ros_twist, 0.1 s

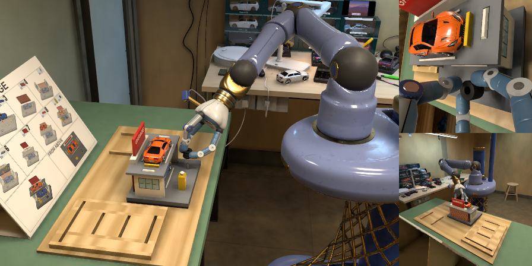R 477 -8 82, 66 42 -62, -50 -37 -79, 17, tips 0 -13 143, 18 6 145, -17 6 145. Base. Camera 610 977 684, -14 -86 -49, -99 16 0

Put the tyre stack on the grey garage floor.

twist: {linear: {x: -0.001, y: 0.013, z: -0.052}, angular: {x: 0.00, y: 0.12, z: 0.00}}
gripper: {position: 0.002}
thumb: {thumb_x: 0.000, thumb_y: 0.000, thumb_z: 0.000}
index: {index_x: 0.000, index_y: 0.000, index_z: 0.000}
middle: {middle_x: 0.000, middle_y: 0.000, middle_z: 0.000}
cmd_vel: {linear: {x: 0.000, y: 0.000}, angular: {z: 0.00}}
